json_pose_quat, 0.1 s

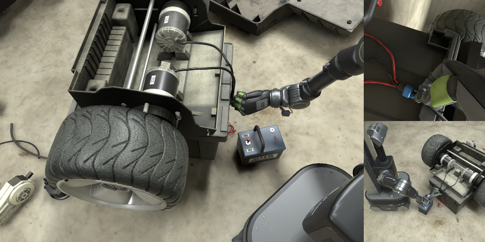R 526 -117 253, 92 16 -35, -9 98 20, 0, tips 17 37 114, 20 56 111, 6 50 61, -12 48 55, -26 46 51. Camera 172 295 1119, 42 -23 -88, -63 -77 -10
{"arm": {"position": [0.526, -0.117, 0.253], "rotation": [0.561, 0.020, 0.821, 0.108], "gripper": 0.000, "thumb": [0.017, 0.037, 0.114], "index": [0.020, 0.056, 0.111], "middle": [0.006, 0.050, 0.061], "ring": [-0.012, 0.048, 0.055], "little": [-0.026, 0.046, 0.051]}}

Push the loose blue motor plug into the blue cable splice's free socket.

{"arm": {"position": [0.529, -0.116, 0.251], "rotation": [0.564, 0.020, 0.818, 0.110], "thumb": [0.020, 0.050, 0.109], "index": [0.021, 0.047, 0.108]}}
